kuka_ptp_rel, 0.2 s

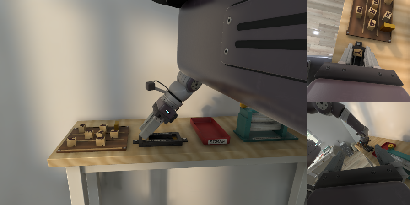R joints 56 23 84 75 -119 -85 -163, 289 -181 1045, 45 89 -7, 83 -45 -33, 94. L joints -16 65 43 51 122 -48 151, 466 219 838, 4 65 -76, 100 -8 -1, 38. Torso joints 844. Base. Camera -119 276 1119, 95 -14 -29, -15 -99 -1

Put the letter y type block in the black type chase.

R: PTP_REL {A1 0.12, A2 0.04, A3 -0.02, A4 -0.03, A5 -0.12, A6 -0.03, A7 0.00}
L: PTP_REL {A1 0.12, A2 0.08, A3 -0.18, A4 0.03, A5 0.21, A6 0.03, A7 -0.43}
L: GRIP(37.7)
